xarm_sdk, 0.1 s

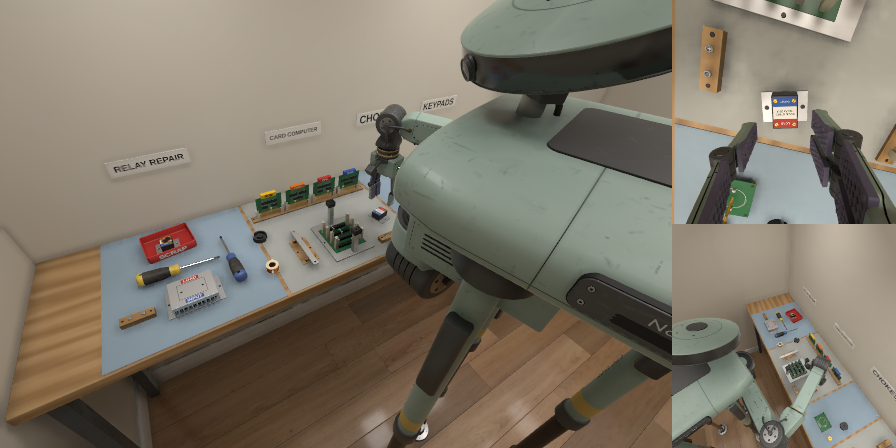R 518 -272 85, 0 -5 -100, 100 -1 0, 52. Base. Camera 66 419 637, 53 -56 -64, -71 -70 3
arm.set_servo_cartesian([517.7, -272.1, 84.6, -180.0, 2.6, 89.7])
arm.set_gripper_position(365)
base.move(0.0, 0.0, 0.0)

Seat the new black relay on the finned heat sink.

arm.set_servo_cartesian([517.8, -272.2, 67.6, -180.2, 2.7, 89.6])
